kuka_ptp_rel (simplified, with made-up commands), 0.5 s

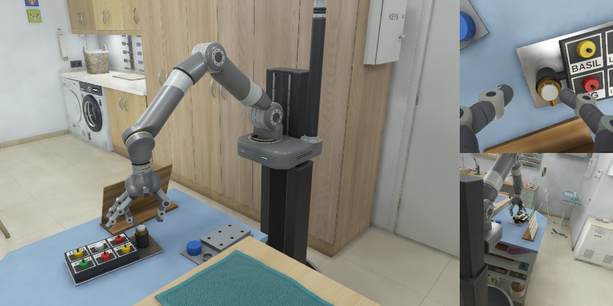R joints 4 43 8 89 -22 57 16, 674 12 118, 0 0 -100, 90 -44 0, 60, tips 0 -43 176, 30 124 158, 0 41 178, -30 124 157. Torso joints 780. Base. Camera 1181 979 737, -64 -69 -34, -73 68 -1

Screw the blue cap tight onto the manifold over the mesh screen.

PTP_REL {A1 -10.65, A2 -6.31, A3 -2.43, A4 11.44, A5 4.03, A6 -6.73, A7 21.76}
GRIP(62.4)
